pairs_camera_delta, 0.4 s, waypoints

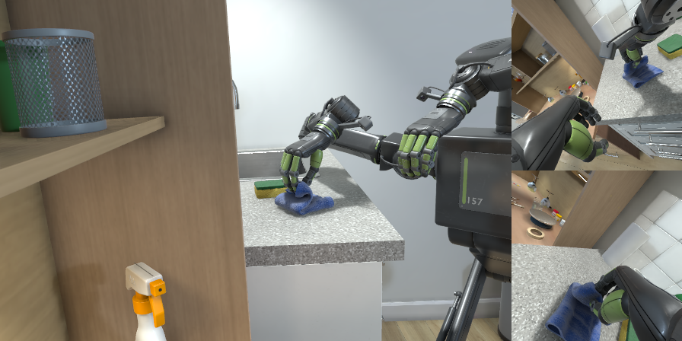R 104 40 927, -16 98 8, -85 -9 -52, 3, tips 16 42 122, 21 60 125, 4 60 125, -12 55 122, -28 57 109. L 339 0 832, -10 99 14, 89 2 46, 34, tips 15 -22 124, 21 -72 125, 4 -71 125, -12 -72 121, -28 -74 110. Camera 299, -6 -97 -22

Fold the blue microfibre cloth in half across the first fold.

R: position x=+11 y=-1 z=+4 grip=-3 thumb thumb_x=+1 thumb_y=+9 thumb_z=-3 index index_x=-1 index_y=-8 index_z=-2 middle middle_x=+0 middle_y=-4 middle_z=-2 ring ring_x=+0 ring_y=+0 ring_z=+0 little little_x=+0 little_y=+0 little_z=+0 | L: position x=+0 y=+0 z=+0 grip=+1 thumb thumb_x=+0 thumb_y=+0 thumb_z=+0 index index_x=+0 index_y=+1 index_z=+0 middle middle_x=+0 middle_y=+0 middle_z=+0 ring ring_x=+0 ring_y=+1 ring_z=+0 little little_x=+0 little_y=+0 little_z=+0
